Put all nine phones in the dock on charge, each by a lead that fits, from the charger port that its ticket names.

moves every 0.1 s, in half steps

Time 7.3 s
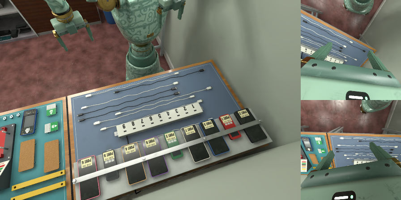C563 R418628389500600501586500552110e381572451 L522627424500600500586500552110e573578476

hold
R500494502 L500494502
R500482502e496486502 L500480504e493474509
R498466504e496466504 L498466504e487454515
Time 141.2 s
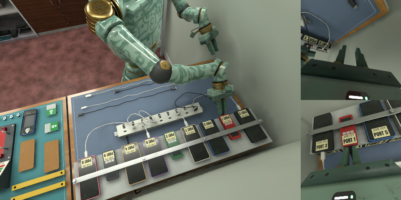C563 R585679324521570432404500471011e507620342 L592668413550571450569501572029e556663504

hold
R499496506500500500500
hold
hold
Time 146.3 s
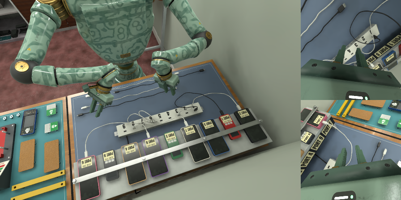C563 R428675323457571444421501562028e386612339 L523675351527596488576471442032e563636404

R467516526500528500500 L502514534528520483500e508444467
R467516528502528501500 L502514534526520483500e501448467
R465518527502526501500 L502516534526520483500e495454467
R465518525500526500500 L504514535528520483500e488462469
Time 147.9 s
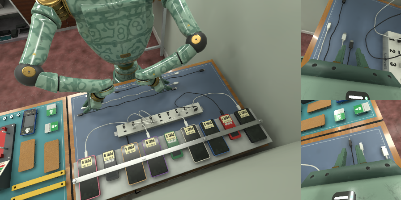C563 R406697340432570480472500596028e383619341 L525696375567571521530500405032e549624386

L500500500500500500500
hold
R498502499500500500491 L502502501500500500491
R483512495 L513514504
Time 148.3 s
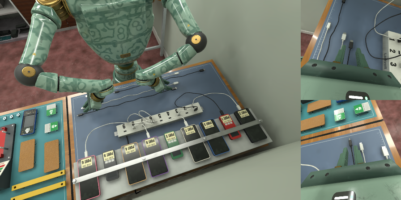C563 R405698340432570480472500596019e383619341 L526697375567571521530500405023e549625386

R466524488 L527526508
R462528487500498500500 L531530509
R465528490 L525528507
R475526493 L517524505
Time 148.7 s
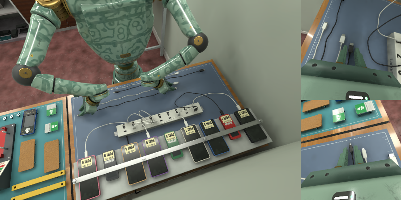C563 R398704337432570480471500596019e376623344 L532704377567571521530500405023e553630391

R483522495 L512522503500502500500
R490518497 L506518502
R498516499 L502514501
L499508502
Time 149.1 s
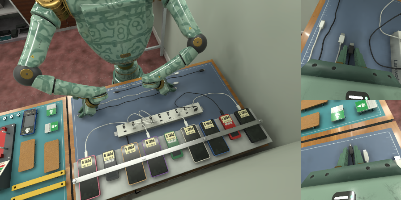C563 R396707337432570479471500596019e375626346 L533707377568571521529500404023e553633393

hold
hold
R500502500 L499502502
R500500500501500498481 L499500502501500502477
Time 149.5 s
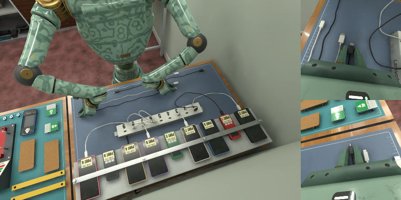C563 R396707337432570479471500596019e375626346 L533707377568570520529500404022e553633393

hold
L499500502500500500500
hold
R499498502 L499498502
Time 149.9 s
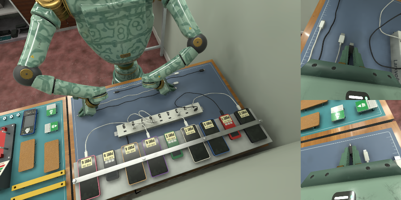C563 R396707337432570480471500596011e375626346 L533707377568571521529500404015e553633392

R501484502 L499484502
R504466501 L498466499e508478494
R504454501 L496454499
R506452502 L494454498
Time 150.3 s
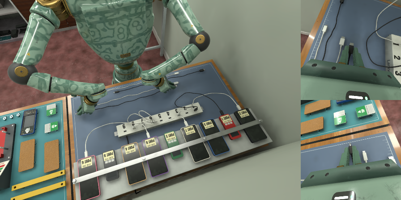C563 R397700337433571479471500596011e374622345 L532699377568571520529500404015e554628391

R503470503 L496470499
hold
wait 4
L500498500
hold
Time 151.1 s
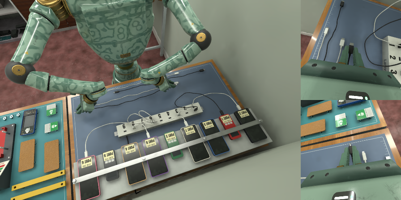C563 R397698337432571480471500596011e374619344 L532697377568571521529500404015e554625389

hold
L500500500
hold
R500496500500498500500 L497496497498498501500
R504484495500492500500 L479484486490492505500
R505474489500484500500 L462470474483486509500
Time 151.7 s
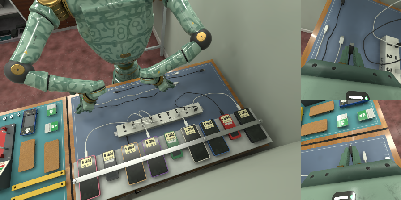C563 R397696337433571478468500595011e373618344 L530695375566572520532497405015e554623389

R503472488500478500500 L457464471478482512500
R502476492500476500500e482494505 L457464469475480514500e500480494
R504478493500476500500 L459466469473478515500
R504478493500474500500 L460468472473478515500
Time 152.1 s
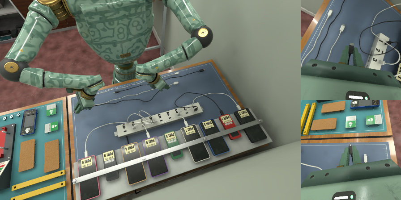C563 R398690334439571465450500587011e370616344 L520687368554583514549482414015e553618386

R504478493498474499500 L458468471473478515500
R502480492498474501500 L459470469473478515500
R504480493499474502500 L457476469475480515500
R504480493500474500500 L456480466473480515500
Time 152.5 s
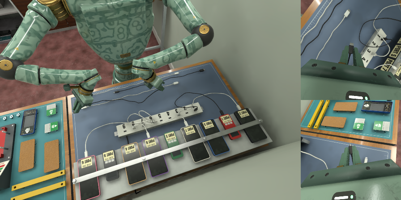C563 R399686332447571453434500575011e366614346 L510681361543590504564473428015e553614385

R504480493500474500500 L456484466473478515500e489504495
R504480495500476500500 L453490467473478515500e487514496
R506480493500476500500 L451496467473480515500
R507482492500474500500 L452498465473480515500
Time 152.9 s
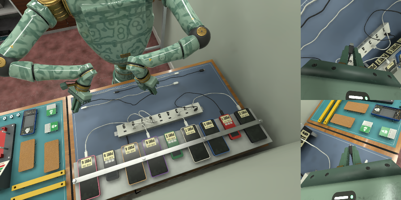C563 R401681331457571444421500561011e360613348 L500679353533594491578468446015e550616383

R505484489500474500500 L452498465473480515500
R506484487500474500500 L450498464473480515500
R508486488500474500500 L450498464473478515500
R508486486498474499500 L452498465473478515500
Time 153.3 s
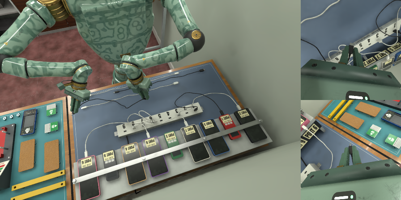C563 R402678328469571437410500544011e354611351 L489679345526594477589468467015e544618381

R509488484498474499500 L452498465473480515500
R509490484500474500500 L452496465473480515500
R509492484500474500500 L452496465473480515500
R509490484500474500500 L452496465473480515500
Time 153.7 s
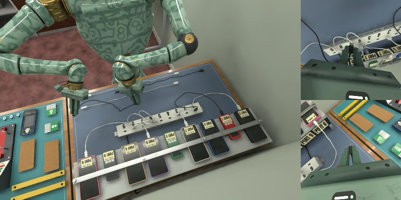C563 R404676324482571431403500525011e349608355 L479678337520590462596473488015e537621380

R509490484500474500500 L452496465471478514500
R509490484500474500500 L454496466471478514500
R509492484500474500500 L454496466473480515500
R511492484500474500500 L456496466473480513500
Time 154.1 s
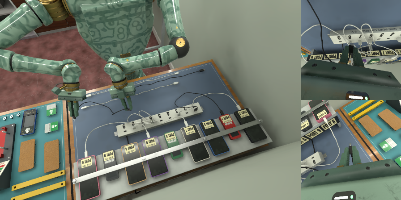C563 R406675320496571429400500506011e344605359 L468677329518583447598484508015e529624378

R511490484500474500500 L460502465473480513500
R509490484500474500500 L466508465473482513500
R509490484500474500500 L475516464476484512500
R511490484500474500500 L486526463480486511500
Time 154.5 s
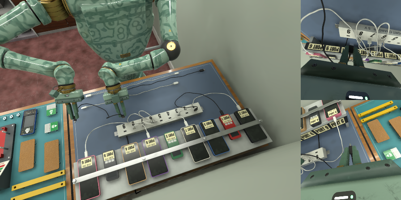C563 R409673317510571430401500486011e339602363 L461680320520574435597496524015e520628379

R511490484500474500500 L499540460485490508500
R510492486500474500500 L507550462493494504500
R505494491e484504518 L507534477496498501500
Re493508508
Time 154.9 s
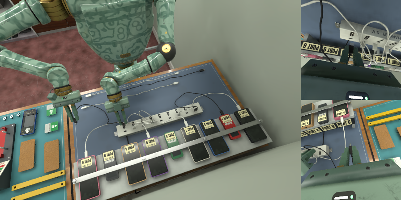C563 R410671314520571432404500472011e336601367 L462688314520570432596500529015e515632380

L504500501
R501498502500498500500
hold
hold
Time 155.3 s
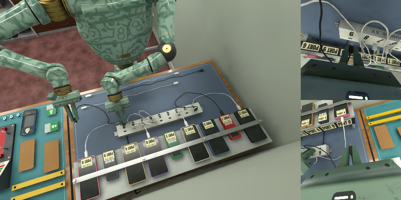C563 R410671314520571432404500471011e335602368 L462688314520570432596500528015e516632380

L500510485
L500520473499500502500
L499522477
L500520487
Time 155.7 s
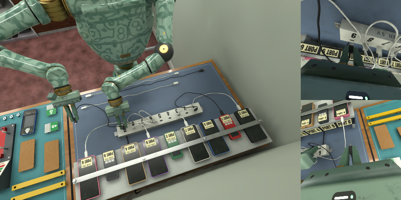C563 R410671314520571432404500471011e335602368 L462692309520570432596501529015e513633380

L501518496
L501516498
L499510498
L501506498502500501500
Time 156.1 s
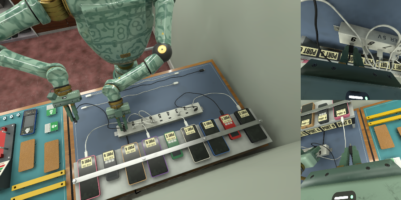C563 R410671314520571432404500471011e335602368 L462694309520570432596500529015e511634381

L501510498
L501514498502500501500
L501514498
hold
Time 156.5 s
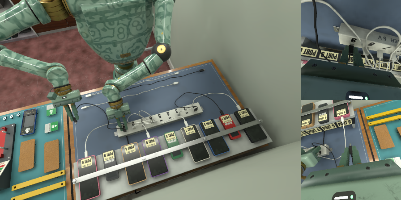C563 R410671315520571432404500471011e335602368 L462695309520570432596500529015e511634381

L502512499
Le499496498
hold
hold
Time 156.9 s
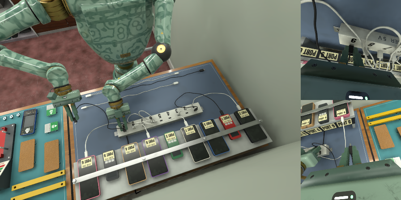C563 R410671315520571432404500471011e335602368 L462695309520570432596500528015e511633381

L502516499504500501500
L502520499
L502526499506500502500
L502528499
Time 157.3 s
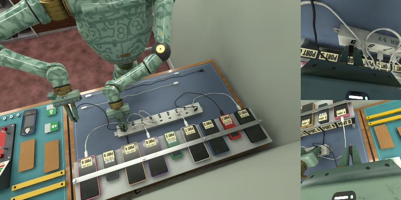C563 R410671315520571432404500471011e335602368 L462696309520571432596500528015e510634381

L502522499
hold
hold
L502510501503500503500
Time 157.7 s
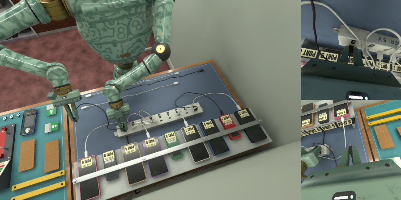C563 R410671315520571432404500471011e335602368 L462696309520570432596501528015e510634381

L502498501501500502500
R501500498 L502496501
hold
hold
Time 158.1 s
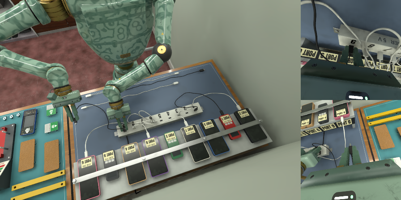C563 R410671314520571432404500471011e335602368 L462696309519571432596501528015e511634381

L499496502499498498514
hold
L499496502
hold
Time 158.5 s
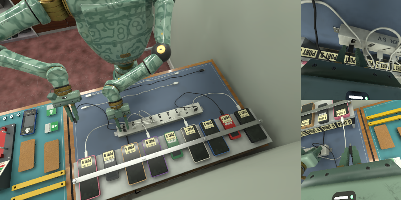C563 R410671314520571432404500471011e335602368 L462696309520571432596500529029e510634381

L499488512
L492464533
R504500501 L488446547e526490495
R511500499 L488438547e524486495
